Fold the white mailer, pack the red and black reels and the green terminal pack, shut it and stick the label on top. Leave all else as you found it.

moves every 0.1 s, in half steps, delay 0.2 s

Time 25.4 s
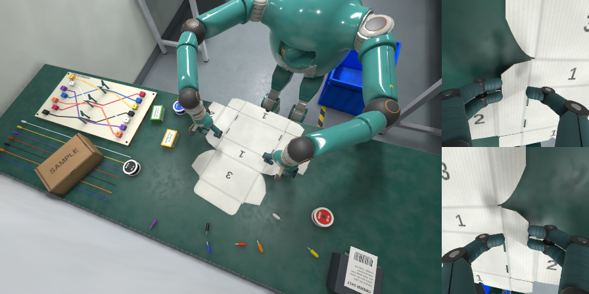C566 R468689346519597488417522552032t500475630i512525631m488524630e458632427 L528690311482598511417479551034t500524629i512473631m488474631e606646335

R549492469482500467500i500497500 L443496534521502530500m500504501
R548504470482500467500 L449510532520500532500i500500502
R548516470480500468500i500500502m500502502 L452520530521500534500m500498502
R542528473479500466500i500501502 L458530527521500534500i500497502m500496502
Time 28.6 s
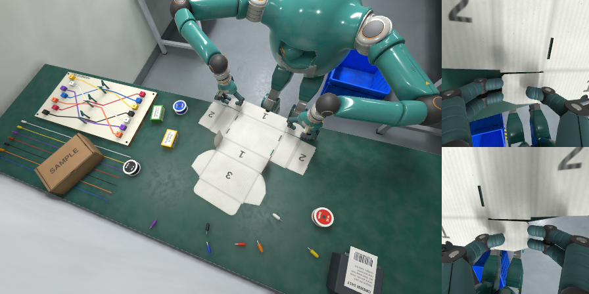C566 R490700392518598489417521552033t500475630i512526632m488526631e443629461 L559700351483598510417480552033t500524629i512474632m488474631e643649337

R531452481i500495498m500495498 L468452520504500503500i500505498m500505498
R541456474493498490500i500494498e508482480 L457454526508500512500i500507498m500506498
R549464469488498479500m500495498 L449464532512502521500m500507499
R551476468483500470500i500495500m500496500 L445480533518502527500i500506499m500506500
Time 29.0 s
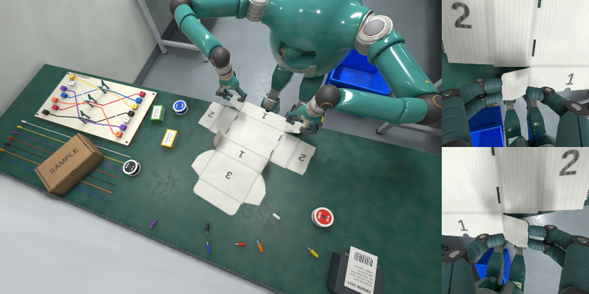C566 R494690389518598489417521552032t500475630i512525630m488525630e444625458 L555690354482598511417479551033t500524629i512474630m488474630e638646336

R551490468482500467500 L447494533521500530500i500503501
R549502469480500468500i500499501 L449506532521500534500m500500502
R549514472480500468500i500501502m500501502 L452518530521500534500i500498503m500497503
R543526474479500466500m500502502 L458530527521500534500i500497503m500496503
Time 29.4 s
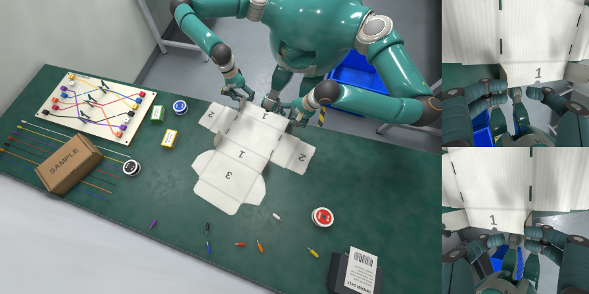C566 R505685382538590477424544547027t500476630i512519629m488520629e444629458 L543685361464590523423457548025t500524629i512482628m488482628e637651336

R536534478481500465500i500502501m500503501 L464534522520500532500i500497502m500496501
R524534486482500469500i500503501 L477536516519500531500i500497501
R514532493482500473500m500502500 L486534509517500530500i500497501
R505522497487500482500i500503501 L495522504511500519500i500497501
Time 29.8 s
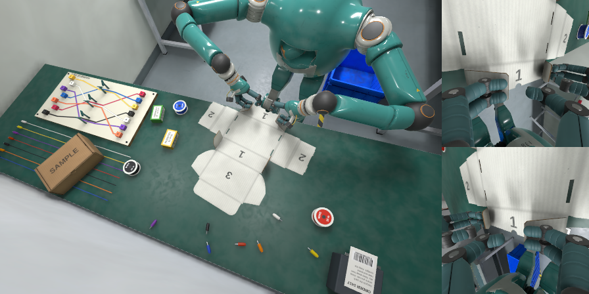C566 R514690377558574465437567539028t500476630i512520630m488521631e442639460 L534691366444575535436434539028t500524629i512479631m488478631e641663339

R502510499493500490500 L498510501504500509500
R499504498i500502500 L498506501502500504500i500497500
hold
Lm500498501
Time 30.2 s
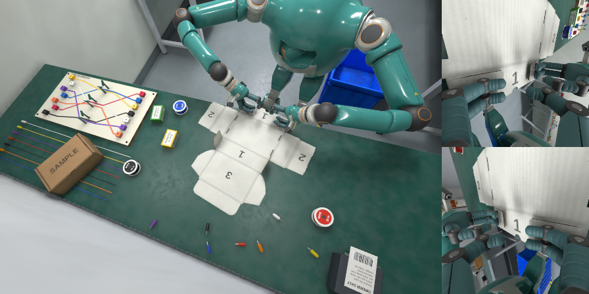C566 R516694376565564460445577533030t500476630i512523631m488523631e441644463 L533694367435565540445424535029t500524629i512478631m488478630e645668341

hold
R498496501503500501500e501490497 L500502500502500499500i500496501
R489476505505500506500e502470499 L509476491496500491500
R477452511510500515500 L521446479489500481500m500498501e491440482
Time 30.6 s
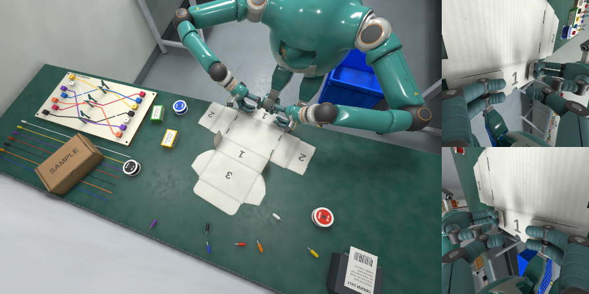C566 R515694376565565460445576534030t500475630i512523631m488523631e441643463 L533694367435565540445424534029t500524629i512478630m488478630e645667341

R460436522516500528500 L533426457480500468500i500499500e478414477
R447432528521500539500t500503500i500497500m500497500 L536426433474500457500t500497500i500504500m500503500e463408478
R451450526521502543500t500504499i500497499m500497499 L511450408472500456500t500496499i500504499m500504499
R463474520518502547500t500503500i500497500m500498500 L478480391473498458500t500497500
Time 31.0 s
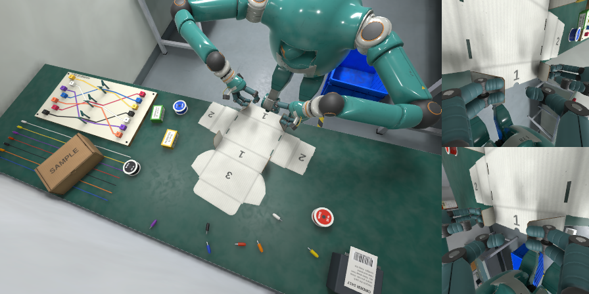C566 R507682380551579468432561541030t500476630i512524631m488522631e442630465 L540681358452582530430443544031t500524629i512475631m488476631e640652336

R473494513513504549500t500503499i500497499m500497499 L454500382474498461500t500497499i500503499m500503499
R482504509508504549500t500507497i500494498m500494498 L447508381474500466500t500493497i500507497m500507497
R487512506506504548500t500500499i500499500m500499500 L444512385475500468500t500501500i500501500m500501500
R489518505503506547500t500498501m500501501 L446514390477500467500t500502501m500499501
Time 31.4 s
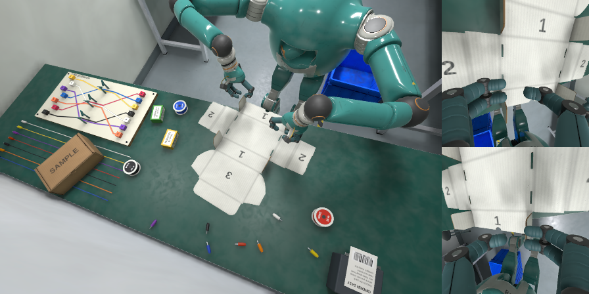C566 R501679384520595476418529549021t500481628i512519630m488519630e445622458 L533680334477596513418473551021t500519628i512480630m488481630e618644334

R492524502495506540500 L457526416486500471500t500504502
R496528502490504529500m500502501 L471538445499500476500i500499501
R497530504490502525500 L478546460505500478500
R498532501488502521500t500505500i500496500m500495500 L481546471508502480500t500494500i500504500m500505500
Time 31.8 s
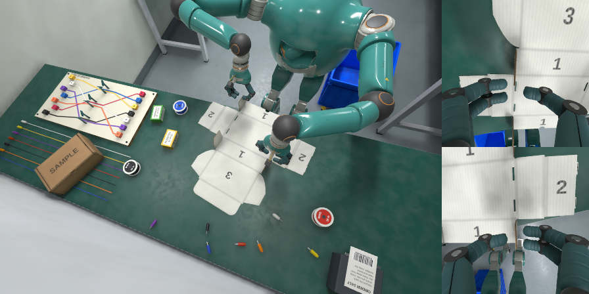C566 R498684385490596474415506552023t500479629i512519630m488519631e448620449 L524685316498600506415495552023t500521629i512480630m488481631e594640339

R500534500486500516500t500506500 L489548486514502484500i500505500
R501532502483500511500i500495500m500495500 L496546497516500488500i500505500m500505500
R503522501489500505500t500503500i500495500m500495500e501510493 L499532503510498493500t500497500i500505500m500505500
R502510499496500502500t500502500i500496500m500495500e504502494 L498516501t500498500i500505500m500505500
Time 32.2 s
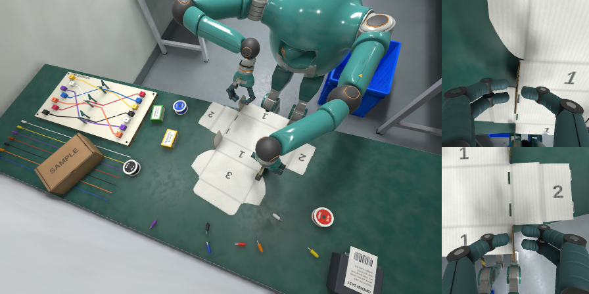C566 R498691385478591464415500553014t500484629i512516630m488515631e449623445 L522695312510598516415500553014t500516629i512484630m488485631e576642348

R501504497t500503500i500495500m500495500e503500496 L497506499500500500500t500498500i500505500m500505500
R502504499t500503500i500495500m500495500 L498504501t500497500i500505500m500505500
Rt500504500m500495500 Lt500496500i500505500m500505500
Rt500504500i500495500m500495500 L498500501t500496500i500505500m500505500
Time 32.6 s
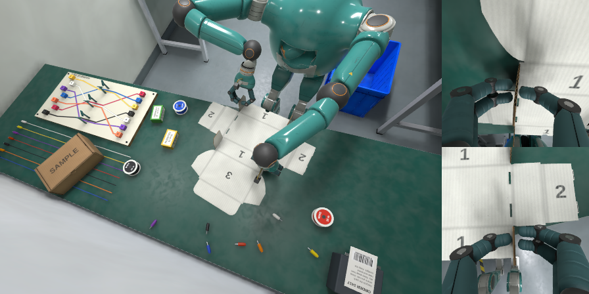C566 R498693384477590463415500553006t500487629i512511630m488510631e449624444 L522697313511598518415500553006t500513629i512489630m488490631e573643350

R502500499502500499500t500504500i500495500m500496500 L498500501498500501500t500496500i500505500m500504500
R501498497504500498500t500499500i500498501m500499500 L498500501496500502500t500499499i500501499m500502499
R497498495511500495500t500505496i500497497m500495496 L501498502489500505500t500493494i500506496m500507495
R493498490519500489500t500511491i500492494m500490493 L503496505483500511500t500487490i500510493m500511492
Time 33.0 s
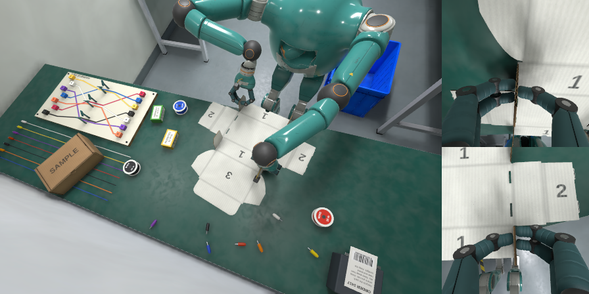C566 R498692384478591464415500553000t500489630i512507631m488506631e450624444 L521697313511598516415501553000t500511630i512493631m488494631e574643349

R493496486527500482500t500517487i500489491m500487490 L506494508478500515500t500485488i500512491m500513491
R492496484534500479500t500515490i500490494m500487492 L508492512473500518500t500485490i500513492m500513493
R489496481540500476500t500515490i500489494m500486492 L507490514468502520500
R487500478545500474500m500486491 L509492518463502525500
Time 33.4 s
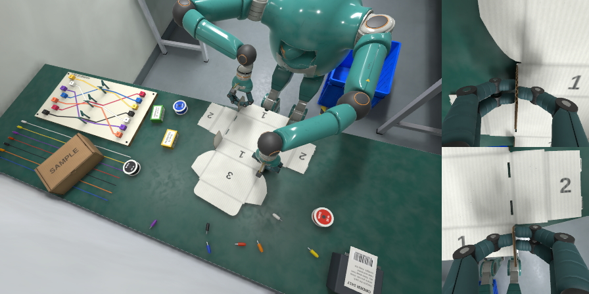C566 R497692382489598482415500552000t500491628i512506629m488506630e450624443 L522695314501600500415501552000t500509628i512494630m488494629e592644339

R486504476549500469500m500485490 L509492522458502527500
R486508471546500471500m500484489 L510494526452502530500
R485514469538502477500e529524446 L511496528451502531500t500485489i500514489
R483520470515502490500 L512502530449504532500
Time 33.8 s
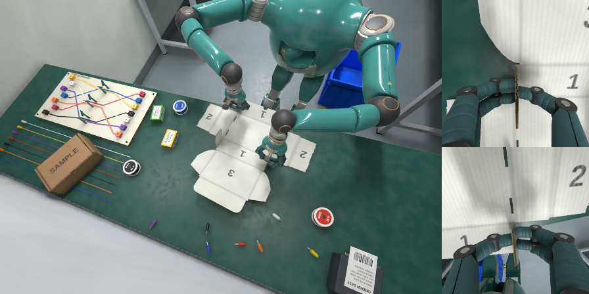C566 R494692378510598516414500552000t500491629i512506629m488507631e453628434 L524694316482593468414501552000t500509629i512493631m488494630e609645335

R483526470495502503500 L510506531449504532500
R485532474481502511500 L511514532451504531500
R489538477477502516500 L510522531456504528500
R491538482477502516500 L510528531471502519500
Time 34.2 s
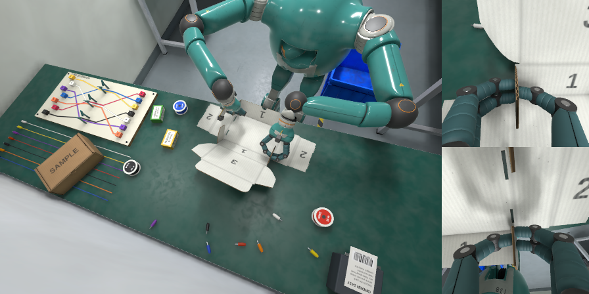C566 R491695373512598518414501552000t500491628i512506630m488507629e455630431 L527692321463568437414501551000t500509629i512493631m488494630e620649334

R493534486482502513500i500488492m500484493 L509532527i500514491m500514492
R496526493490502507500 L507534523497502499500
R500518496495502503500t500514491i500487490m500485493 L504536518501504497500
L502536513
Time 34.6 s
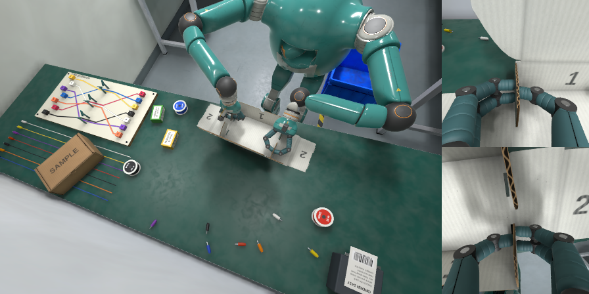C566 R489698370504600506414500551000t500492628i512506631m488507628e454630433 L530694325457554428414499551000t500509629i512493629m488494631e622655335

L501536511
hold
hold
Rt500513492i500486489m500485494
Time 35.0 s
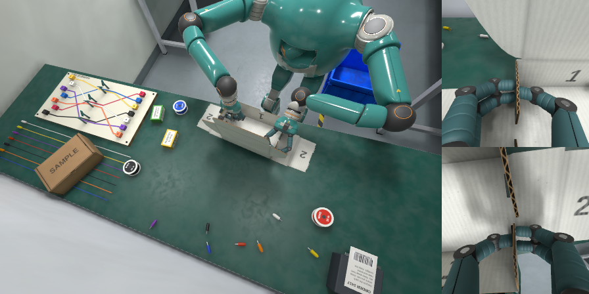C566 R489698370504600505414501551000t500492627i512506631m488507628e454630433 L530695326456555429414498552000t500509629i512493628m488494631e623655335

hold
R498516496t500510494i500489491m500489496
R494516492499496503500t500504498i500496497m500496499 L500530504
R489514487499490503500t500499500i500501500m500500501 L501528502
R489510487499492503500t500498500i500502500m500502500
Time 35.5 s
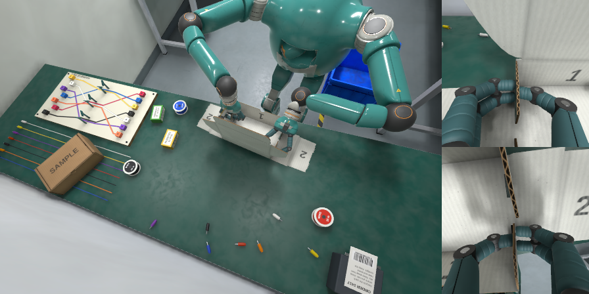C566 R489698370504600505414501551000t500492627i512506631m488507628e454630433 L530695326456556429414498552000t500509628i512493628m488494631e623655335

R492502493t500496501i500503500m500504501 L499526503
R494478496494500505500t500495501i500504500m500505501
R494448501487500506500t500486502i500515499m500513501
R482424504482496504500t500488502m500512501
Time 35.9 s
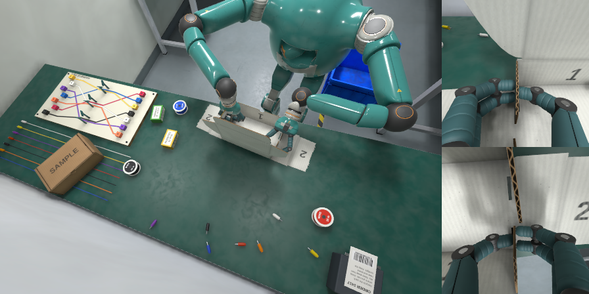C566 R488698369503600505412500547003t500489627i512509631m488509629e454629433 L530695326456556430415498552000t500509628i512493628m488494631e623655335

R461420508479490502500t500491502m500510501
R430446512479482493500
R405482520483474484500t500499500e462506590
R399518529497476484500e471516572
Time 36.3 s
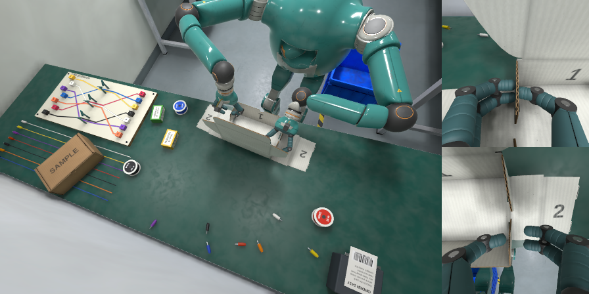C566 R482683370501600490409505542028t500477630i512522631m488521630e449624445 L530695326456556430415498552000t500509628i512493628m488494631e623655335

R408542538510482488500e483520542
R424562540516486492500
R439572534515488495500
R463570520
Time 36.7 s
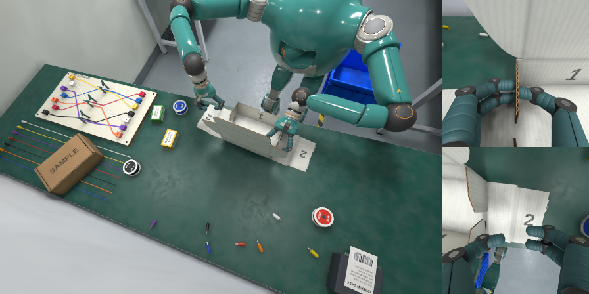C566 R462687377512599491405514527030t500476629i512523631m488522630e444628456 L530695326456556430415498552000t500509628i512493628m488494631e623655335

R487560506503498501500
R499542498
R501524497
R499510498
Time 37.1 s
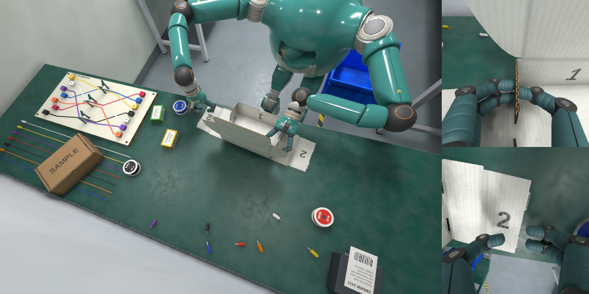C566 R456701381514599497404514524030t500476629i512523631m488522630e443633456 L530695326456556430415498552000t500509628i512493628m488494631e623655335

hold
R499502498
hold
R499502498
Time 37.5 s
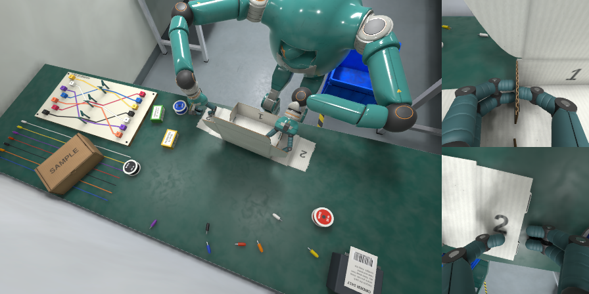C566 R456703381514599497404514524030t500476629i512523631m488522630e443634456 L530695326456556430415498552000t500509628i512493628m488494631e623655335

hold
hold
R496502497
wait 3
R499504498
R499506498
hold
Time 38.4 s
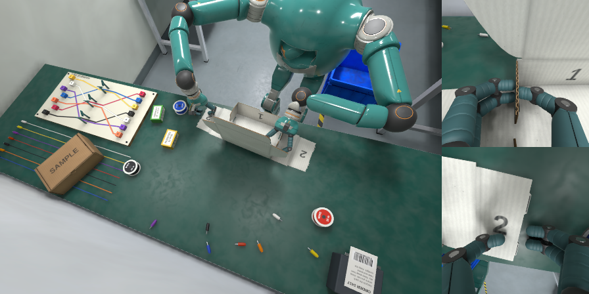C566 R456703381514599497404514524030t500476629i512523631m488522630e443634456 L530695326456556430415498552000t500509628i512493628m488494631e623655335

hold
R506504490500498500500i500500501
R514502484497496499500
R511498486481498503500
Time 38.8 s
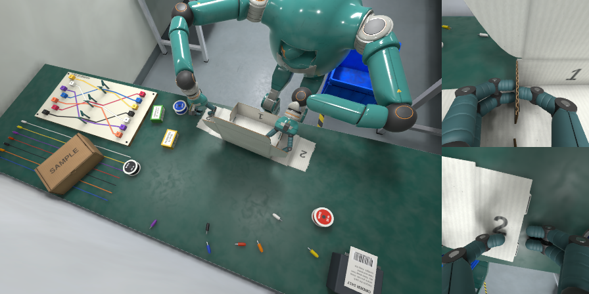C566 R456703380513599497404514524030t500476629i512523630m488523630e443634455 L530695326456556430415498552000t500509628i512493628m488494631e623655335

R504494494464500504500
R503490496450502507500i500498500
R504488494446508508500
R503490492447520510500i500497499
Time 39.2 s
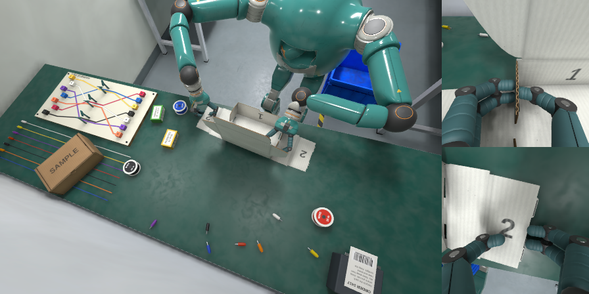C566 R458702379509596474403515520031t500476629i512525631m488523630e442633466 L530695326456556430415498552000t500509628i512493628m488494631e623655335

R504494489451530513500i500496499
R505496487461542512500i500496499
R503496483473554509500i500496499e494532492
R501494479480566505500i500495499e497548462
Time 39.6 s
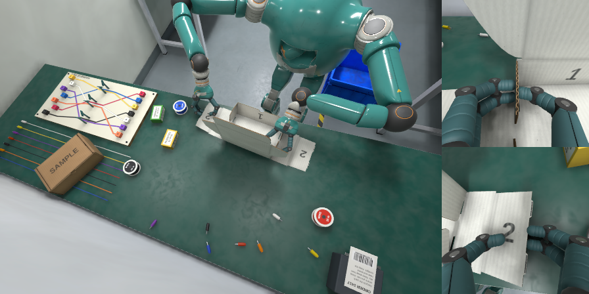C566 R458700376491582443408515536031t500476629i512525631m488523630e441633478 L530695326456556430415498552000t500509628i512493628m488494631e623655335

R496494478487578500500e501546428
R491490478488578490500
R489484483491554473500i500495498
R497480490491524460500i500495498
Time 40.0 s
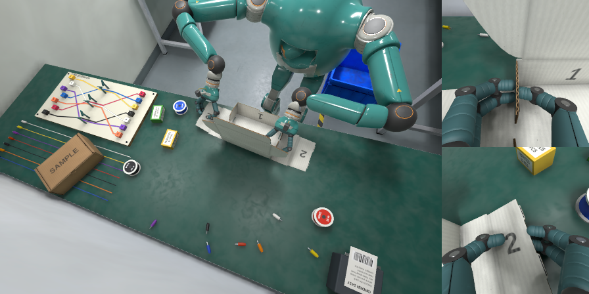C566 R457698373462575446438522575031t500476629i512524631m488524631e441642467 L531695326456556430415498552000t500509628i512493628m488494631e623655335

R519478489490492456500i500495498
R541476484484468459500
R557470481481450460500m500497499
R560464482480440463500i500497501
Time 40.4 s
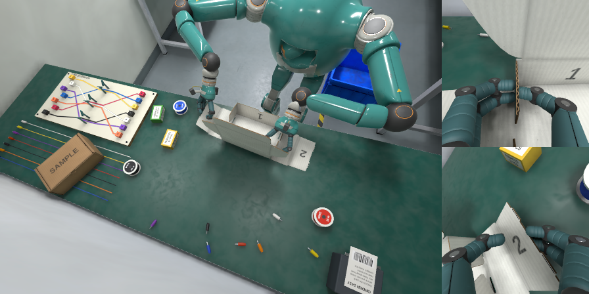C566 R460692371486578439447546571030t500476629i512522629m488525631e440639475 L530695326456556429415499552000t500509628i512493628m488494631e623655335

R548458483481442471500i500499501m500497500
R542460482488444475500i500502501m500496500
R544460481491446478500i500503501e498544472
R552454479493446481500i500503501m500496499e498558459
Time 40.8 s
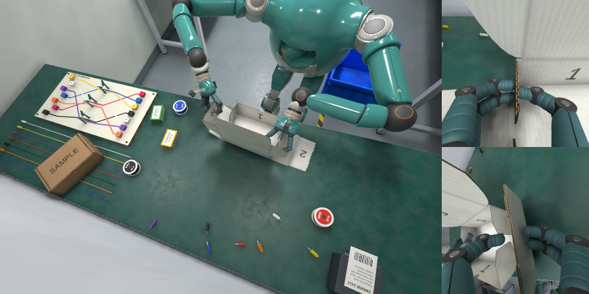C566 R472684368529569434435565539029t500476630i512520630m488524631e440638479 L531695326456556430415498552000t500509628i512493628m488494631e623655335

R558452478495450485500
R553452476499464489500
R541462480502478495500i500501500
R521478488502490499500
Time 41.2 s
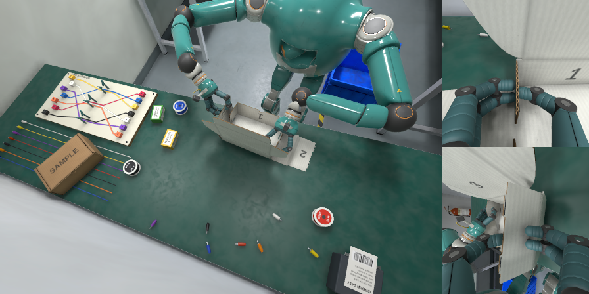C566 R485673364558562447434574514029t500476630i512522631m488522630e441647468 L531695326456556430415498552000t500509628i512493628m488494631e623655335

R505496496502496499500m500499500
hold
Rm500500501
Rm500501501
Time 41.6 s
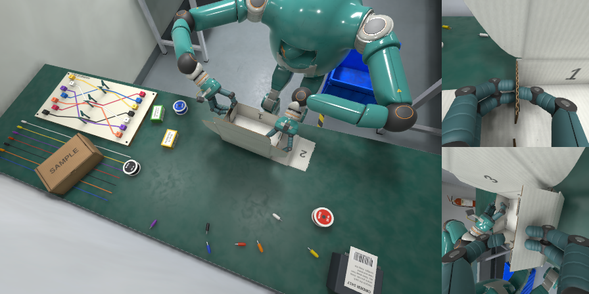C566 R487670363561562450434574511029t500476630i512523631m488521630e441647464 L531695326456556430415498552000t500509628i512493628m488494631e623655335

hold
R512506492m500502501
R531510482
R540518478501500502500m500502501
R537526480m500502501
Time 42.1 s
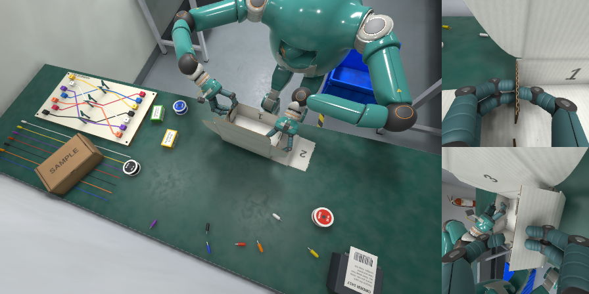C566 R491671361561562451434574511029t500476630i512523631m488521630e442648462 L530695326456556430415498552000t500509628i512493628m488494631e623655335

R519528489503502505500m500503501
R499522498504504509500
R483520506505504511500
R474520510504504509500m500505502
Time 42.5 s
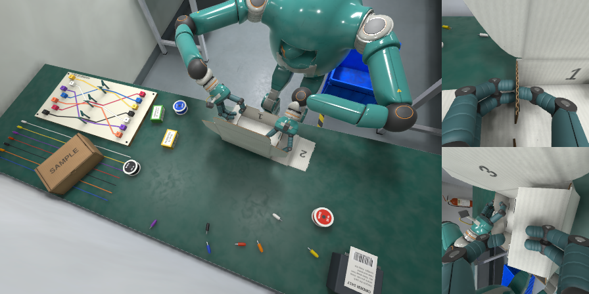C566 R495676359557565451431571514029t500476630i512523631m488521630e442648458 L531695326456556430415498552000t500509628i512493628m488494631e623655335

R469520513504502509500
R469522513506502508500m500505502
R473524509507504510500m500505502
R478526506506504513500m500499500
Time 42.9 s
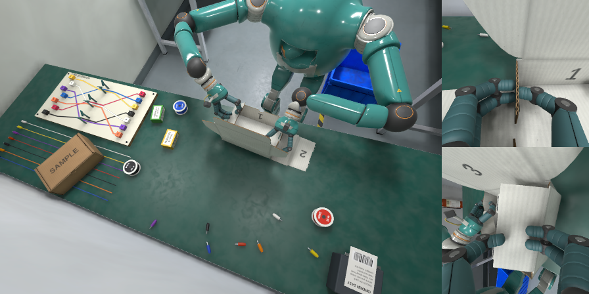C566 R489679362552571452427566518030t500476629i512523631m488524631e442647461 L531695326456556430415498552000t500509628i512493628m488494631e623655335

R487530502509506518500
R497532499512508525500
R505534496516508532500
R505538493520510537500
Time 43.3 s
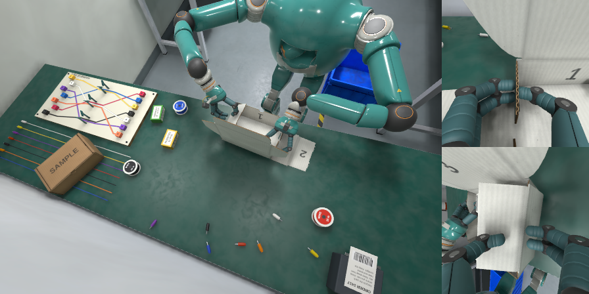C566 R486685363540580455420554525030t500476629i512523631m488524631e442645460 L530695326456556430415498552000t500509628i512493628m488494631e623655335

R504542494523512542500t500500502e518478438
R503544492524514544500
R503552492525514546500t500498507
R501560493527514547500t500496510
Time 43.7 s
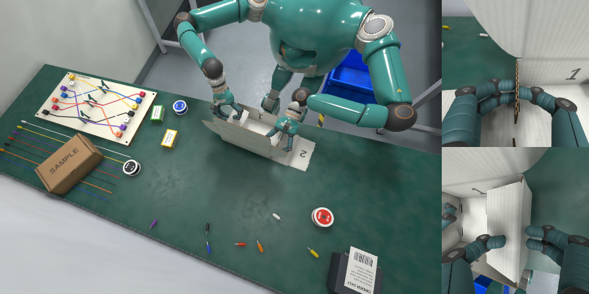C566 R487689362512593465411526538027t500479623i512523631m488524631e446640448 L531695326456555429415498552000t500509628i512493628m488494631e623655335

R491562491509514547500t500493514
R480560483481510543500t500491513i500496499m500496499
R496504495500500500500t500492513i500492497m500492497 L496504495500500500500
R498506501515498486500t500496512i500487495m500488495
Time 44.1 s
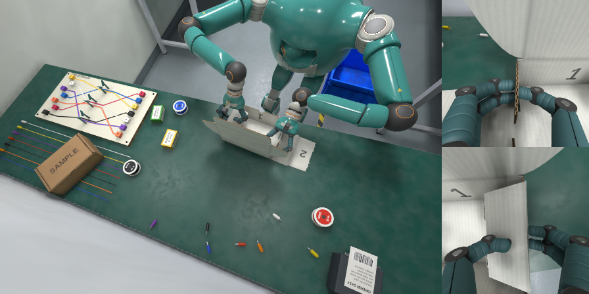C566 R488690360480591465412498547023t500485616i512526632m488526631e451637436 L531695326456555430415498552000t500509628i512493628m488494632e623655335

Rt500498508i500489495m500488495
Rt500501505i500489495m500488495
hold
Rt500502504i500489495m500488495 L496508502501500497500t500487491i500512493m500512492
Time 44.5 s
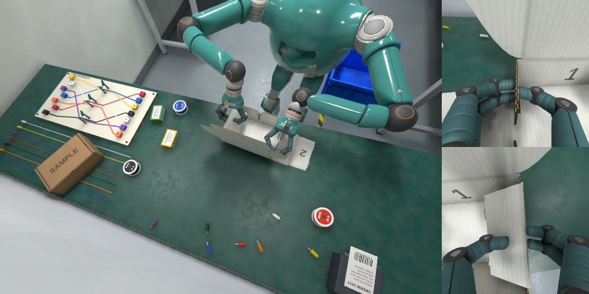C566 R487689360486594470411502546023t500482621i512522631m488523631e451636437 L530695325455555429415498552000t500509629i512494630m488494631e624655335

Rt500506503i500485493m500484493 L496508502504492494500t500494497i500505498m500505497
Rt500507502i500484492m500483492 L495508503506482490500t500501500i500499500m500499500
L497508504514484487500t500502500i500498500m500498500
Rt500507502 L498508501517492485500t500499500i500500501m500503499
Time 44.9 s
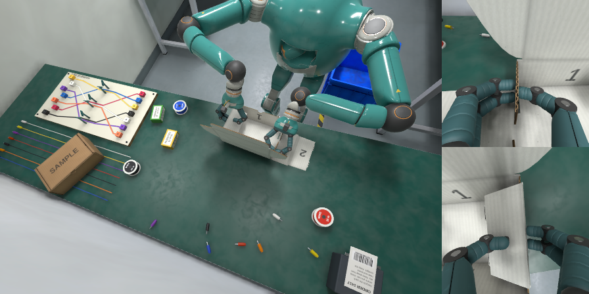C566 R487689360486594470411501546022t500483621i512522631m488523631e451636437 L530694326461558428411499546000t500509629i512494630m488494632e620655335

Ri500484493 L499508498520498486500t500491496i500506498m500509495
L499504498522500489500t500485491i500511494m500514491
L501504497516500492500t500483488i500513492m500515489
Rt500507501 L501504497509500496500
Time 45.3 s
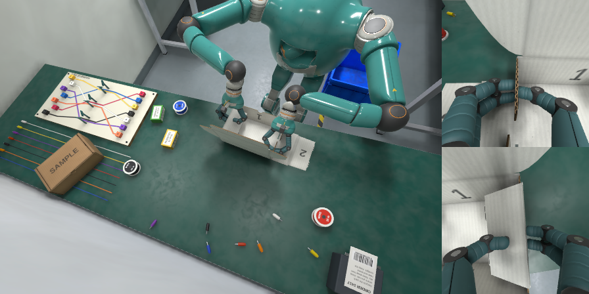C566 R487689360486594470411501546022t500483621i512522631m488523631e451636437 L530695326469570436410500543000t500509629i512493629m488494631e617653334

R502514499499494489500t500505502i500487494m500486494 L499504498505500497500
R500514500494488474500t500499505i500494497m500493497 Li500513493
R498514501491484464500t500494506i500500499m500499499 L498510501496500500500
R496516502490482461500t500493507i500502500m500501500 L498516501490500503500
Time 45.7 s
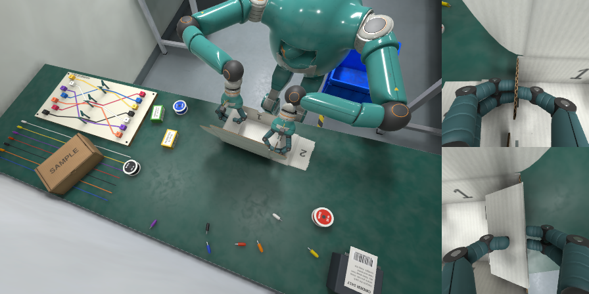C566 R487689360495594467410510543022t500482622i512521630m488522631e449637441 L530695326471574439410500544000t500508629i512493629m488494631e617652334

R496516502489482459500t500493507 L500524504485500505500
R496514502489484459500t500493508m500502501 L500530509481500507500
R496512500492488470500t500495506i500502501 L500530509482500509500
R496508497t500497504i500501500 L500530509484502508500
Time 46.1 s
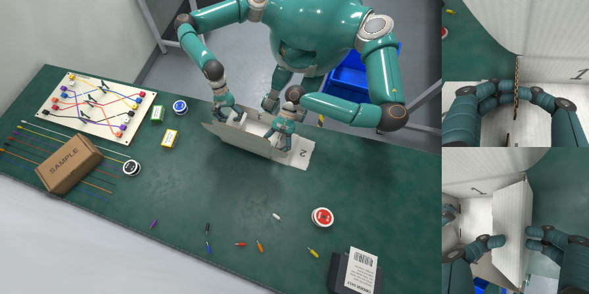C566 R487689361527588461413539529031t500475629i512523630m488523631e444643452 L530696327468564431410501543000t500508628i512493629m488494631e617655335

Rt500500503i500500501 L499528507488502503500
Rt500501501i500499500
Rt500503500m500499500
hold
